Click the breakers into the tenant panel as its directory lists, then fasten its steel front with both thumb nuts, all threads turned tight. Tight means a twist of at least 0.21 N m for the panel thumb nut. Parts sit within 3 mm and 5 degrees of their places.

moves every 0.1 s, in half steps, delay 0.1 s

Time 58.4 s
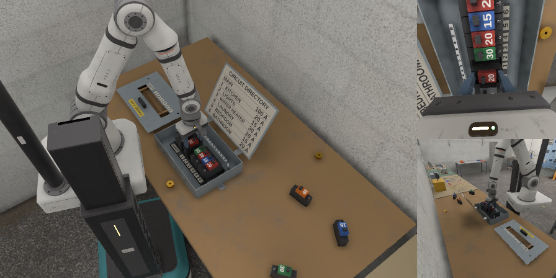C552 R477774463499600501417500444052e446627456

R499444498500476500500
R501442498500452500500
R500446500500436500500
R500456500500428500500
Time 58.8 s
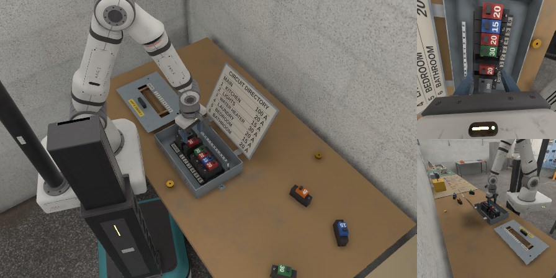C552 R477762463499600501437500422064e434621453

R500478500500432500500
R500498500500440500500
R502516501499456502500
R500522500500472500500
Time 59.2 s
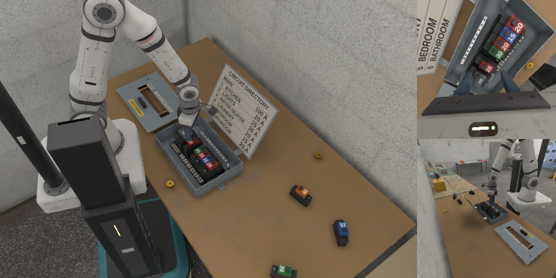C552 R477760463499600501475500403064e433620453

R500516500
R500506500500496500500
hold
hold
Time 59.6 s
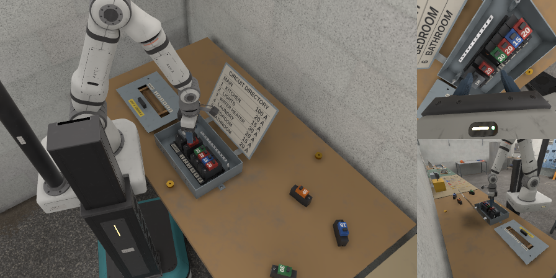C552 R477762463499600501481500402064e435621454

R501500498500502500500
B497500502
B492500502
B486500502
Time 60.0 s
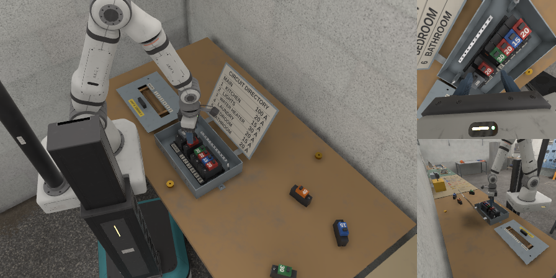C552 R478763461499600500480500402064e435621452

B481500502
B475500502
B470500502
B465500502
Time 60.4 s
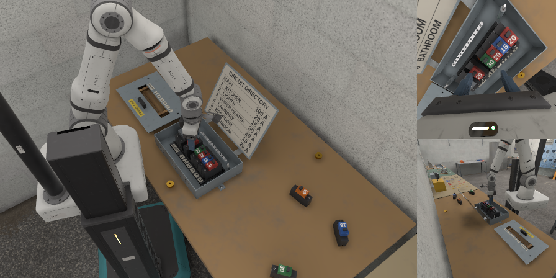C552 R480763451499600500480500402064e437621442

B460500502
B456500502
B454500502
B451500502
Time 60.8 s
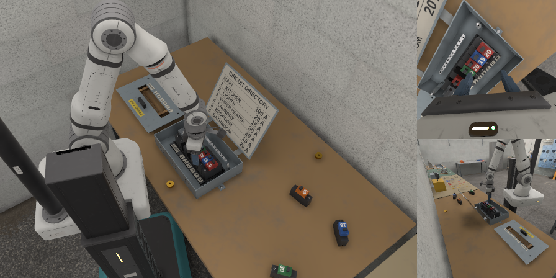C552 R484763434499600501480500402064e442621425

B448500502
B447500502
B447499502
B447499502
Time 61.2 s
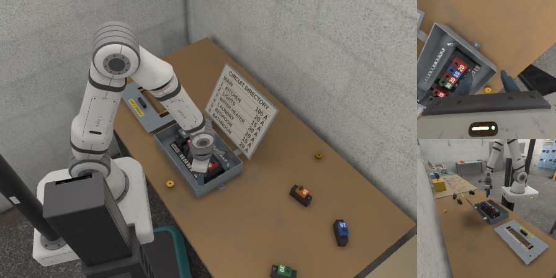C552 R489763412499600501480500402064e446621403

B447499502
B448499502
B450499502
B453499502
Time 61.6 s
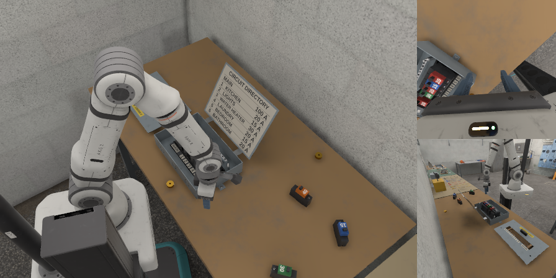C552 R494763391499600501480500402064e451621382

B456499502
B460499502
B464499502
B469499501
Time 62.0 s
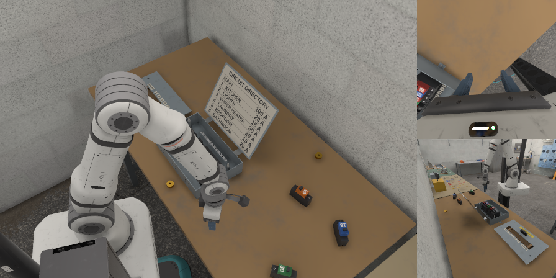C552 R497762374499600501481501402064e455621365

B474499500
B479498499
B485498498
B491498498
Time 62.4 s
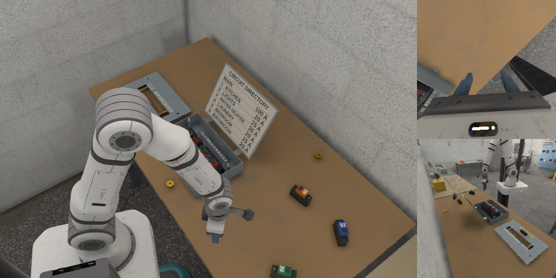C552 R499763365499600501481501402064e457621357

hold
hold
R522498503 B500500500
R551498503
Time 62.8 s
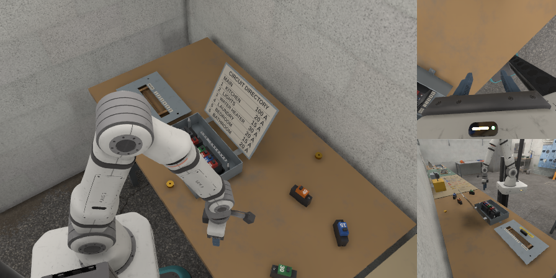C552 R501762365499600501481500402064e458622356

R586498505500496500500
R610498508500494500500
R625496508500492500500
R631496508500492500500
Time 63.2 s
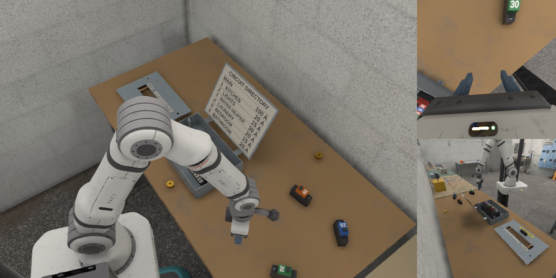C552 R523762366499600501485500401064e469628356

R633496509500492500500
R633496511499492498500
R631498508499492498500
R631498508501492498500
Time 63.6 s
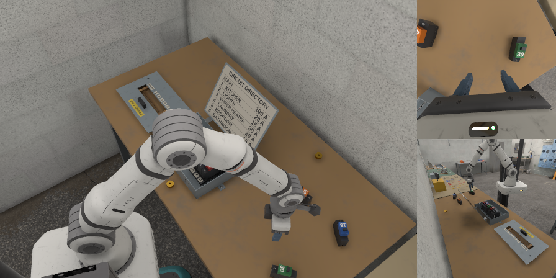C552 R550761368499600500491500400064e484638358

R631498508501490498500
R633500511501490498500
R633502511500492500500
R631504510500492500500
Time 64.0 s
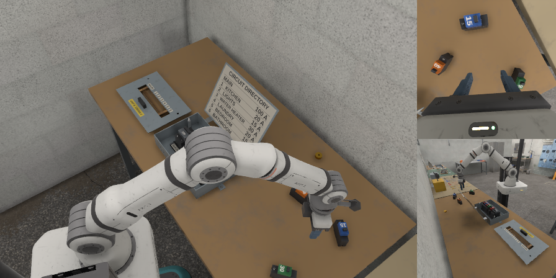C552 R578761370498600500497500400064e499655359

R621510507501492498500
R607514507
R575522506
R547528504499498498500
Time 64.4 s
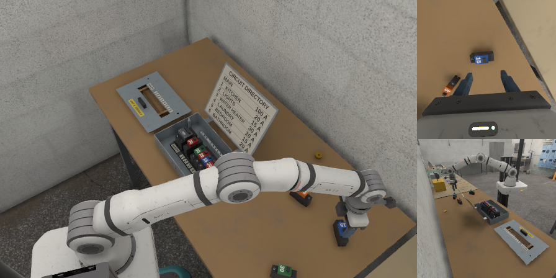C552 R600764372498600500501500400064e512679359

R520518502
R506506502501500498500
hold
hold
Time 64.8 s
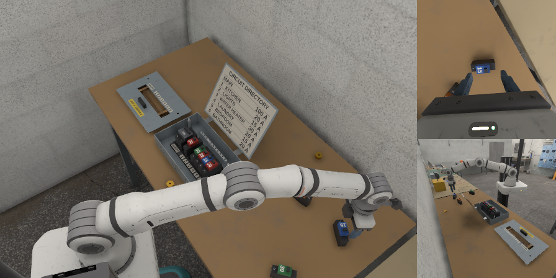C552 R602767372499600500502500400064e514684360

hold
R499520510
R498542520
R499558518
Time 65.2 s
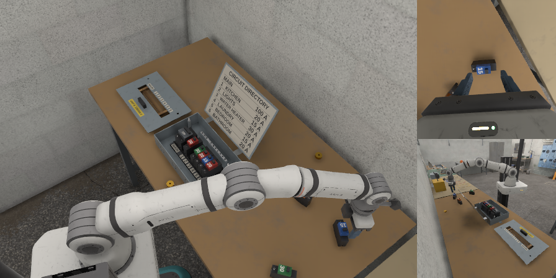C552 R602771374499600500502500400064e514686361

R500556508501500498464
R498542499
R500522500
hold
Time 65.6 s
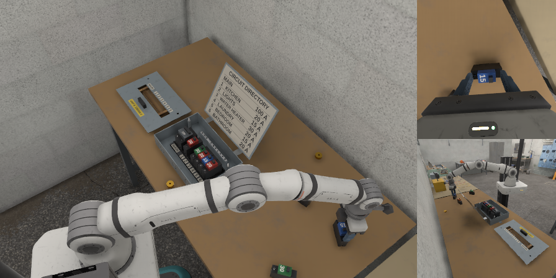C552 R602780375500600501502501400054e515690361

R500502500
hold
hold
hold
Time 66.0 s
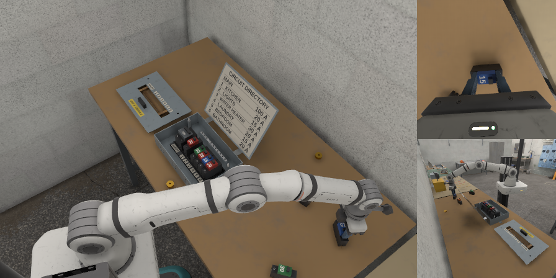C552 R602780375500600500502500400039e515690361

R498474501
R494442505500498500500
R481410513500488500500
R463398524500474500500
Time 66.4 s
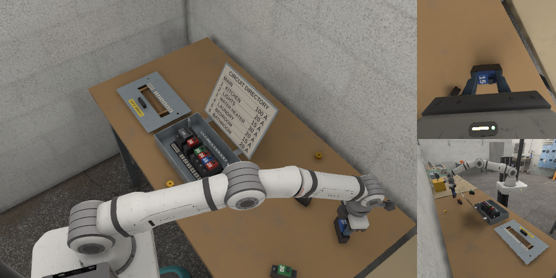C552 R600770376500600501505501400039e513682362

R442404541500460500500
R422420552499452502500
R409440560499448502500
R403454565499446502500
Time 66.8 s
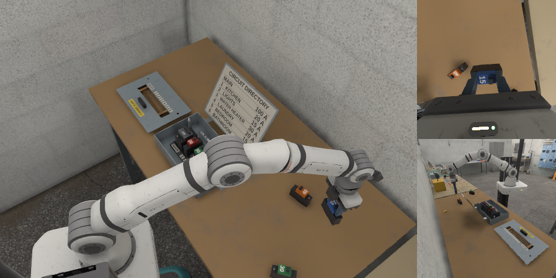C552 R586753386500600500537500407039e501660366

R400464568500446500500
R398470569500446500500
R396478569499446502500
R396484569499446502500
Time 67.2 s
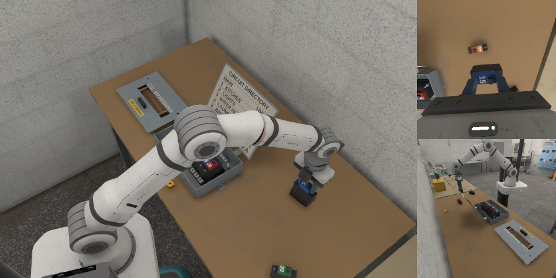C552 R564747400500600500570500429039e487644372

R398488569499448502500
R398490569500448500500
R397492571500448500500
R397496571499446502500
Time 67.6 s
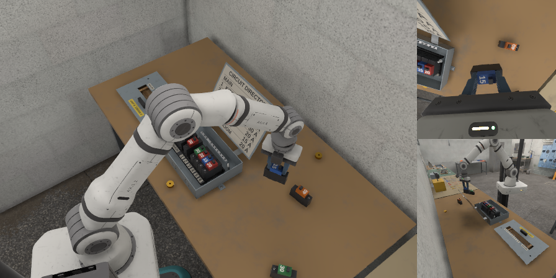C552 R542745415500600500592499461039e473635378

R396498569499446502500
R396500569501448502500
R396502569502448501500
R397504571500446500500
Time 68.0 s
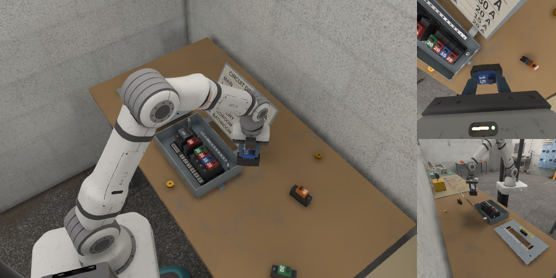C552 R520745430500600500600500499039e462630383

R397506571500446500500
R398510569499448502500
R398512569501448502500
R400516568501450502500
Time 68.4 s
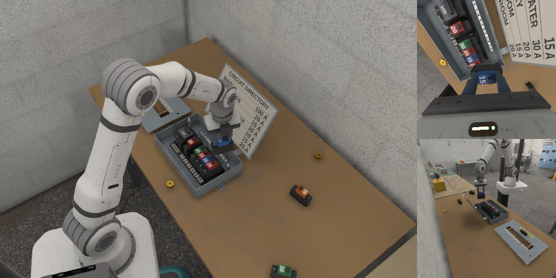C552 R498747445500600499593500537039e453629389

R411524561502462501500
R426530551500476500500
R450534533500488500500
R473532519
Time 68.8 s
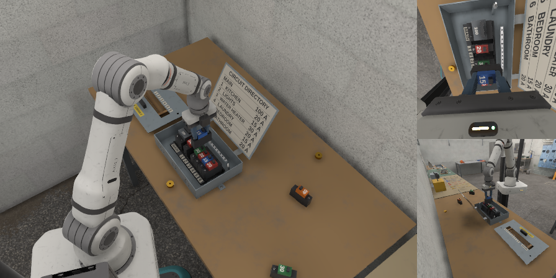C552 R482753455500600499583500555039e448631397

R491520508
hold
hold
hold
hold
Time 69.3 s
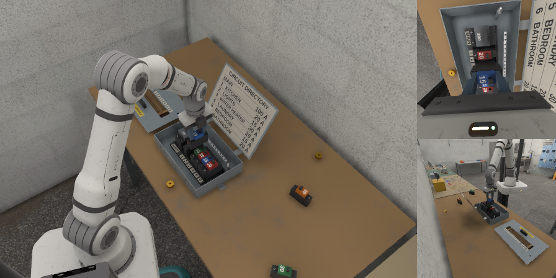C552 R481756456500600500583500555039e448632398

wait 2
R493502504
R485506508
R488512507
R495520503
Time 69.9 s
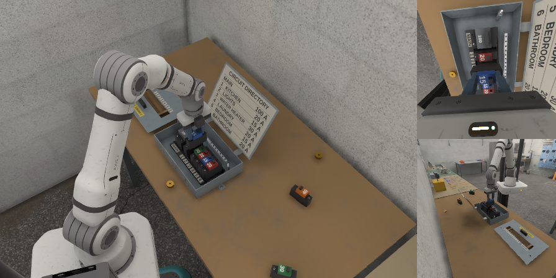C552 R479757458500600500583500555039e447633400

R500538500
R500554500
R500560500
R500556500
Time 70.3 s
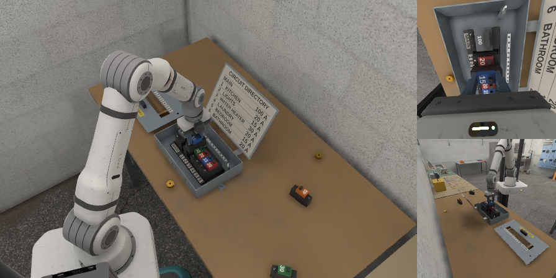C552 R479768458500600499583500555039e450637405

R500546500
R500538500
R500538500
R500536500
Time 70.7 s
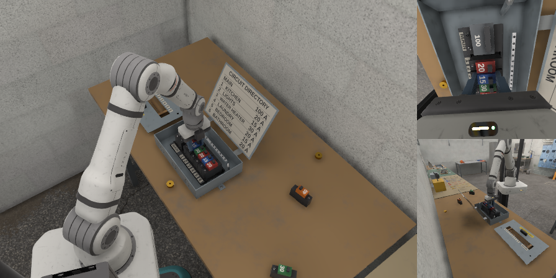C552 R479776458500600500583500555039e453642409

R501520498
R500510500500500500500
R500500500
R500494500
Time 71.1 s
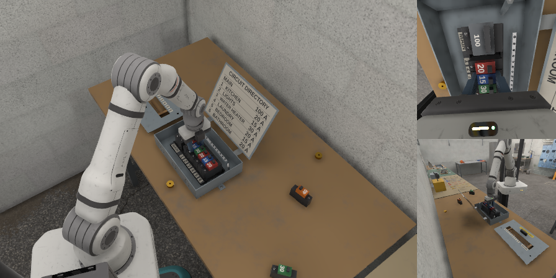C552 R479776458500600500583500555039e453642409

R500492500
hold
hold
R500492500500500500513
hold
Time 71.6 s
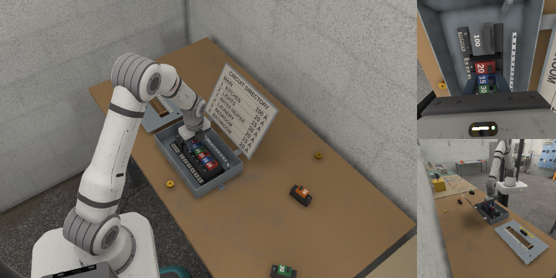C552 R479776458500600500583500555039e453642409

hold
hold
R500488500
R499464498
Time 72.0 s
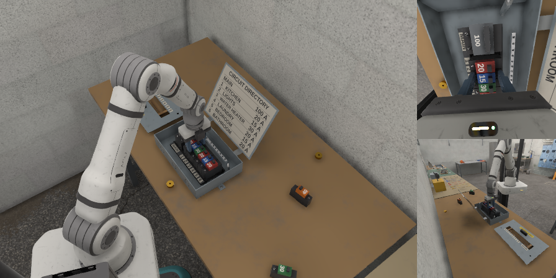C552 R479774458500600500583500555052e452641408

R495440503500500500488
R488428513
R471434535
R447450559
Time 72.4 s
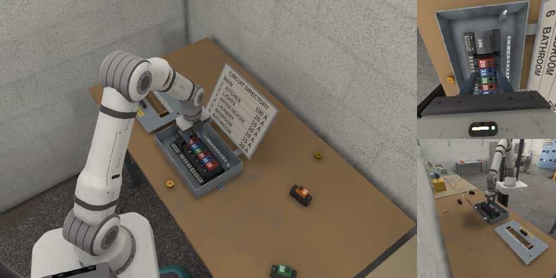C552 R476761461500600500583500555040e447635403

R430468579
R421484589
R418498592
R415506595
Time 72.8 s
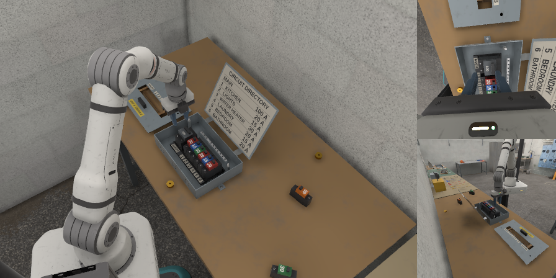C552 R460756479500600500583500555040e439638411

R417510596
R417514594
R418518592
R417522594
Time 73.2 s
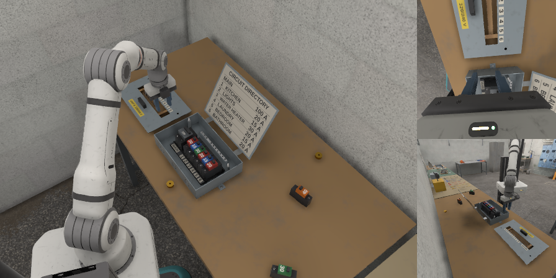C552 R443759499500600499583500555040e431648423

R417524594
R418528592
R424532586
R433536576
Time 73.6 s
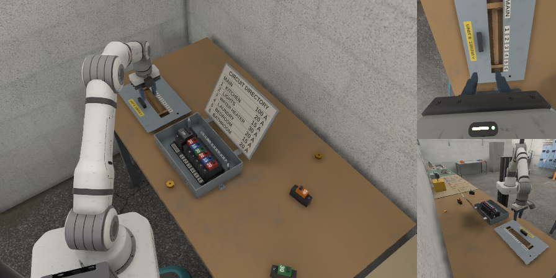C552 R425765518500600499583501555040e423664435

R449538558
R471538535
R487528517
R496514505
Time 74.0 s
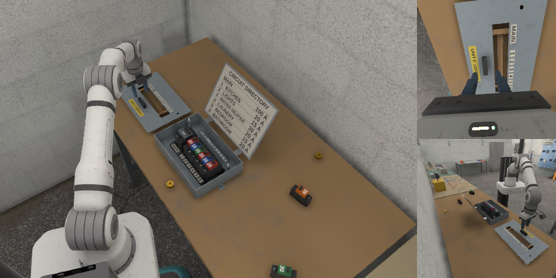C552 R418773527500600499583501555040e419677441

hold
hold
hold
hold
R497520497
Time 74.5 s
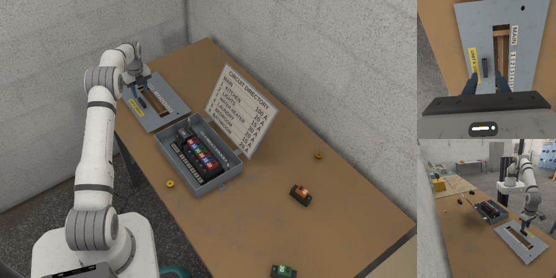C552 R418773527500600500583500555040e419677442

R495544494
R495562494
R499562498500500500460
R500546500
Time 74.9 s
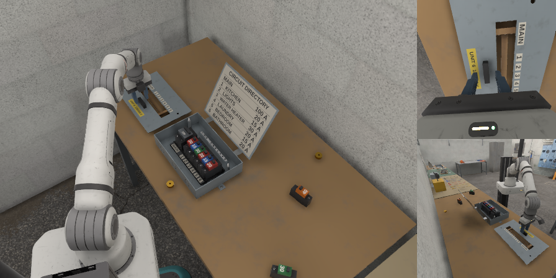C552 R417784526500600500583501555040e418682444

R500524500
R500508500
hold
hold
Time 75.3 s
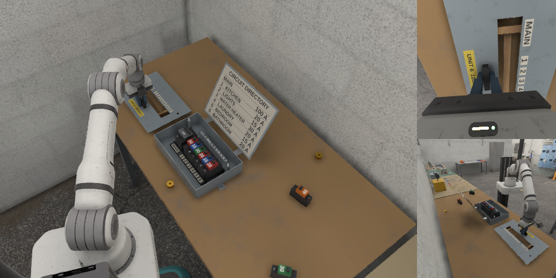C552 R417788526500600500583500555014e418684444

hold
R501472498
R504442495
R513410483
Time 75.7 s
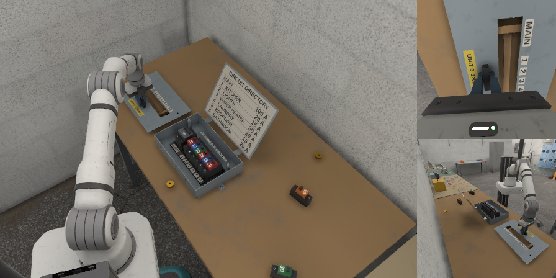C552 R417783526499600499583501555014e419681443

R528398462
R547410433
R563432408
R572454394
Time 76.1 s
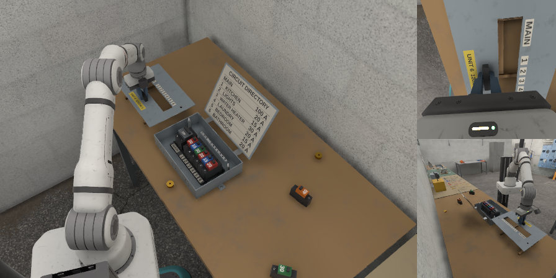C552 R426766513499600500583501555014e423660433

R575466391
R575476389
R578482388
R578488388
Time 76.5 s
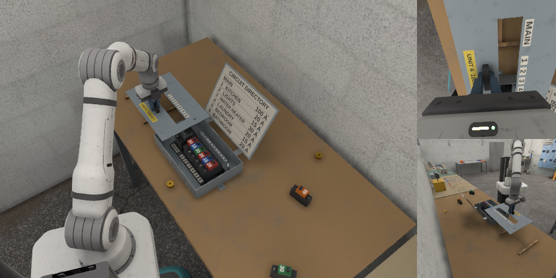C552 R442761490499600500583501555014e431643419

R578492388
R578494388
R577498390
R574504395
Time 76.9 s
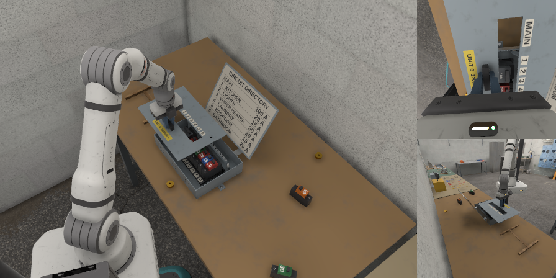C552 R458761467499600500583501555014e438634406

R566508405
R549512427
R533514452
R518510476
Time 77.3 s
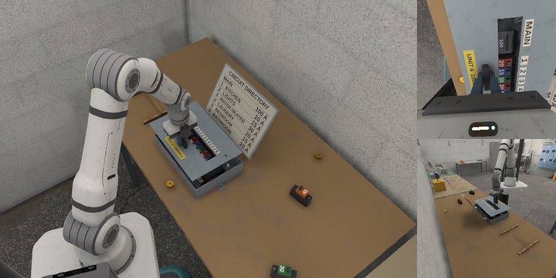C552 R468764451499600500583501555014e444631400

hold
hold
hold
hold
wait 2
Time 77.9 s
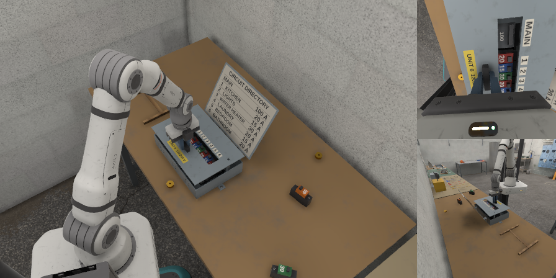C552 R469765450499600499583501555014e445632400

R500510500
R498524499
R498528499
R500522500
